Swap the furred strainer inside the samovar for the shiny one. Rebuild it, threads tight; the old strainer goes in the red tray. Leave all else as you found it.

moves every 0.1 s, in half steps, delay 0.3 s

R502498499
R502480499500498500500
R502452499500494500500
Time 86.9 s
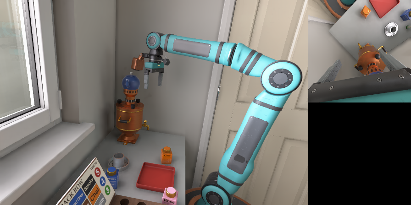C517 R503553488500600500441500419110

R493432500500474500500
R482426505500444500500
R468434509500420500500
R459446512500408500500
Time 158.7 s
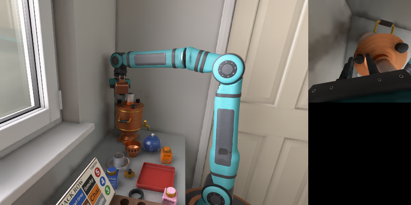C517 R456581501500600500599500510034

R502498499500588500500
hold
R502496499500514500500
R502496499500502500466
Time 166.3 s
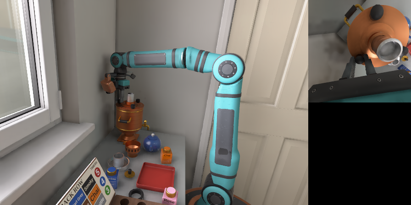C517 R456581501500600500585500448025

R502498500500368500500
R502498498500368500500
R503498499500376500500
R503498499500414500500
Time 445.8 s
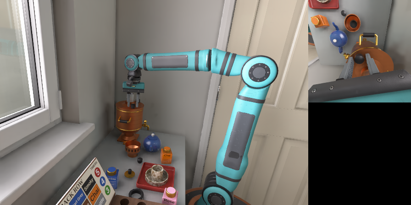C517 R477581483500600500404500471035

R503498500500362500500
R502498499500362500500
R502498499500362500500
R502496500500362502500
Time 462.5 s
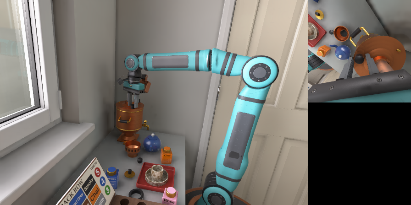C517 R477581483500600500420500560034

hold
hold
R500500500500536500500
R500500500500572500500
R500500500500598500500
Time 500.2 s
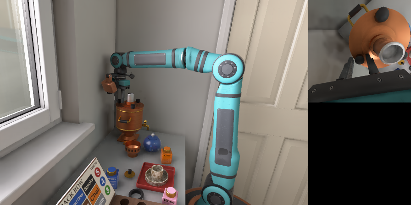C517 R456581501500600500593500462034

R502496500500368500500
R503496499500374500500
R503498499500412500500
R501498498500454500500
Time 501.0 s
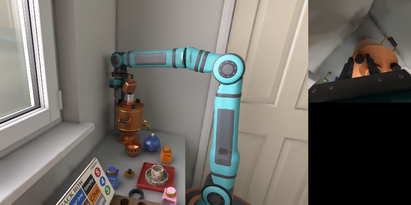C517 R456581501500600500562500578034

R502500499
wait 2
R502500499500544500500
R502500499500590500500
R501500499500622500500
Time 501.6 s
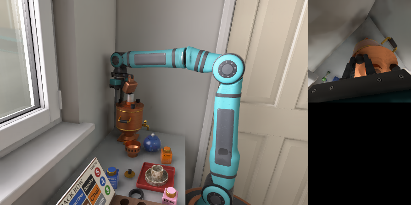C517 R456581501500600500562500578024

R501500498500632500500
R503500499500634500500
R502502499500634500500
R502502498500634500500
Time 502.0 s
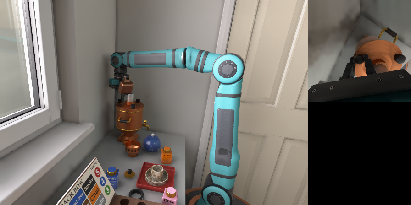C517 R456581501500600500592500538024

R502502498500626500500
R502502499500590500500
R502502499500548500510
hold
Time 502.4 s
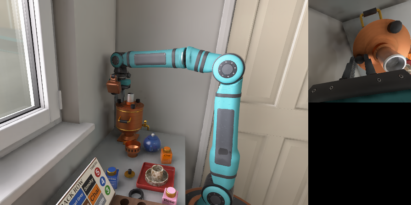C517 R456581501500600500588500452024

R502500499500496500500
R502496499500456500500
R502496499500412500500
R502494499500382500500
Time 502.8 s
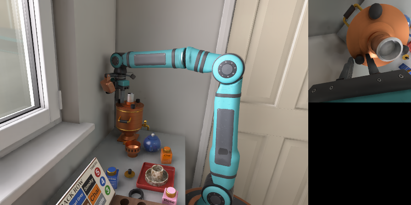C517 R456582501500600500576500435034

R502496499500370500500
R502494499500368500500
R502496500500368500500
R502496500500368500500
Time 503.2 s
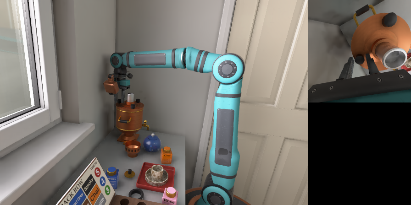C517 R456581500500600500598500481034

R503496499500374500500
R503496499500412500500
R503496500500454500500
hold
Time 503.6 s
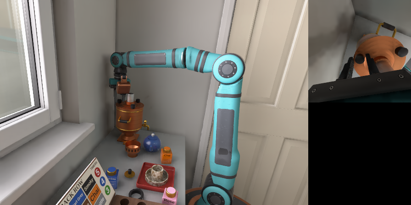C517 R456581501500600500582500557034

R502498499500498500465
hold
R502500499
hold
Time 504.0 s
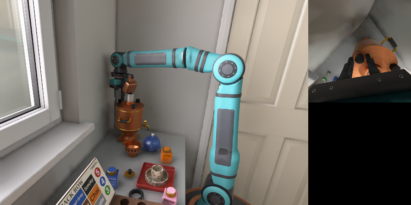C517 R456581501500600500562500579034

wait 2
R502500499500544500500
R502500499500590500500
R501500499500622500500
R501502498500632500500
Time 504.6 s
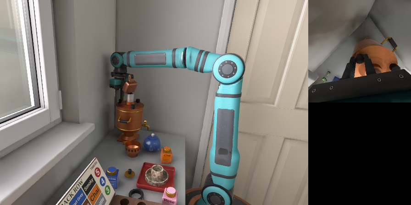C517 R456581501500600500563500578024

R503502499500634500500
R502502499500634500500
R502502500500634500500
R502502500500626500500
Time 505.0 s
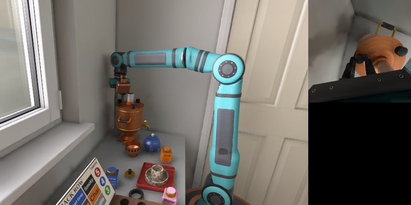C517 R456581501500600500598500519024

R502502499500590500500
R502502499500548500510
hold
hold
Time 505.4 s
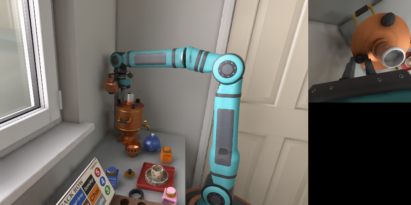C517 R456581501500600500584500445024

hold
R502496499500492500500
R502496499500454500500
R502498499500412500500
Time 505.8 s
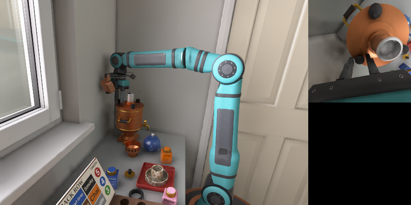C517 R456581501500600500576500435034

R503496500500382500500
R503496501500372500500
R502496499500368500500
R502496500500368500500
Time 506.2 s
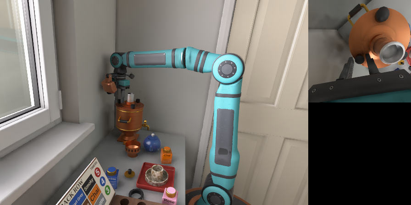C517 R456581500500600500593500462034

R502496498500368500500
R503496499500374500500
R503498499500412500500
R503498500500454500500
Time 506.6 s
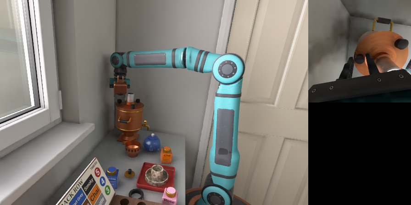C517 R456581501500600500592500540034

hold
R502498499500498500465
hold
hold
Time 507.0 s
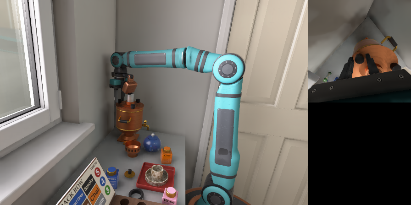C517 R456581501500600500562500578034

hold
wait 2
R502500499500544500500
R502500499500590500500
R501500499500622500500
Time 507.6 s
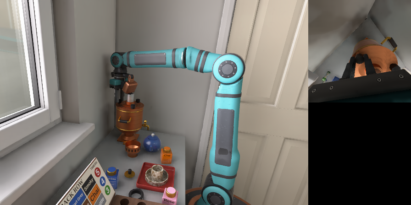C517 R456581501500600500562500578024

R501500498500630500500
R502500501500632500500
R502502501500634500500
R502502500500634500500
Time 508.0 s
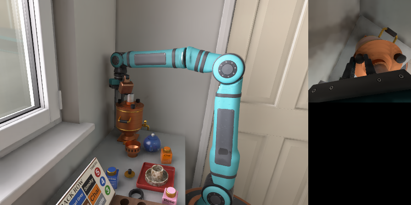C517 R456581500500600500596500529024

R502502500500626500500
R502502499500590500500
R502502499500546500510
R502502499500516500500
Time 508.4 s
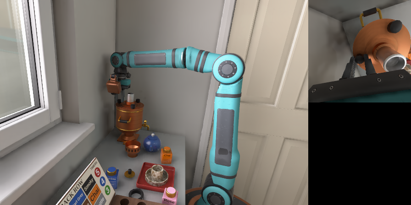C517 R456581501500600500592500460024

hold
hold
R503496500500492500500
R503496500500456500500
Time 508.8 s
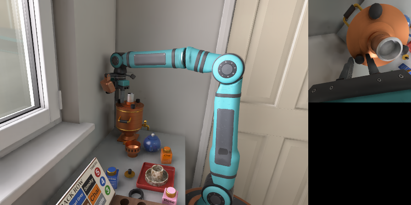C517 R456582501500600500576500435034

R503496500500412500500
R502496499500382500500
R502496499500370500500
R502496499500368500500
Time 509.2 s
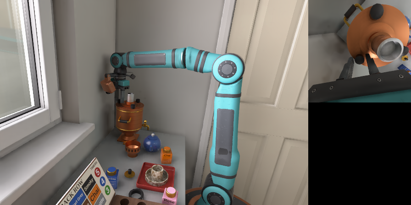C517 R456581501500600500584500446034

R502496500500368500500
R502496500500368500500
R503496499500374500500
R503496499500412500500
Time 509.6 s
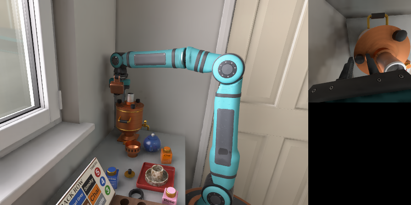C517 R456581501500600500595500530034

R501496498500454500500
hold
R502498499500498500465
hold
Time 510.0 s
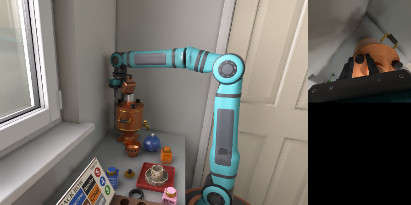C517 R456581501500600500564500577034

R502500499
hold
hold
hold
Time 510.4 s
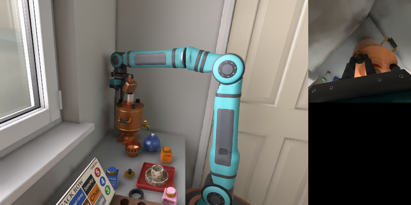C517 R456581501500600500562500578024

R502500499500544500500
R502500499500590500500
R501500499500622500500
R501502498500632500500
R503502499500634500500
R502502499500634500500
